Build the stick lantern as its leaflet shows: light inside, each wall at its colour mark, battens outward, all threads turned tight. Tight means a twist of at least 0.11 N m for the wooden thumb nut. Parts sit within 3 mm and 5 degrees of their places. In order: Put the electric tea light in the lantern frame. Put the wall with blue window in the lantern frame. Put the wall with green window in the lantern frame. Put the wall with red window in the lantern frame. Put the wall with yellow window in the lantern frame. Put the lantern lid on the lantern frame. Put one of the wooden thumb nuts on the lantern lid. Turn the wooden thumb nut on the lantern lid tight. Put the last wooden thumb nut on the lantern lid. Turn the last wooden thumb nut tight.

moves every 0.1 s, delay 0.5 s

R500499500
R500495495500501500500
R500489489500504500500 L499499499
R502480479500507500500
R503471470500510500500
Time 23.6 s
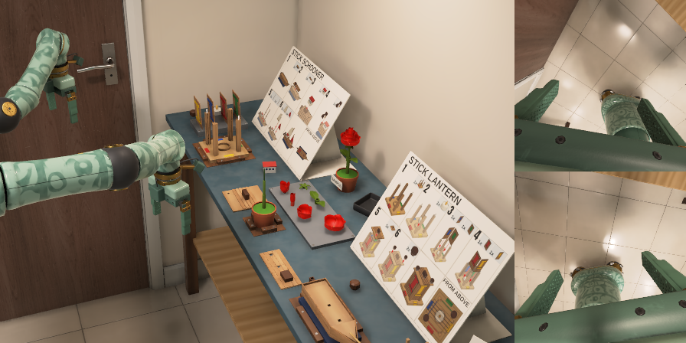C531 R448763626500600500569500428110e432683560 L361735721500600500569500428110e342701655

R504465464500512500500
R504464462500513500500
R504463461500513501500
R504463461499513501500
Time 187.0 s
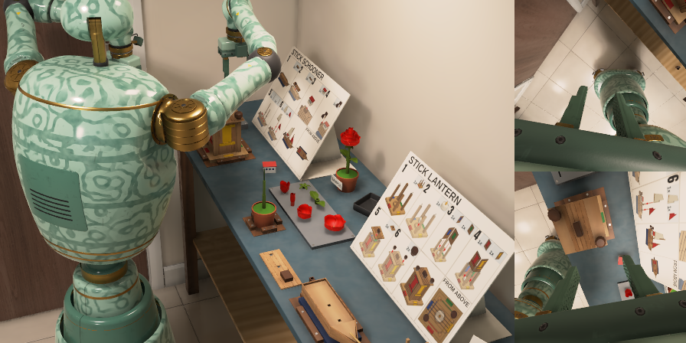C531 R487719754500600500594500533061e507680686 L404728740500600500576500435036e333663749

done
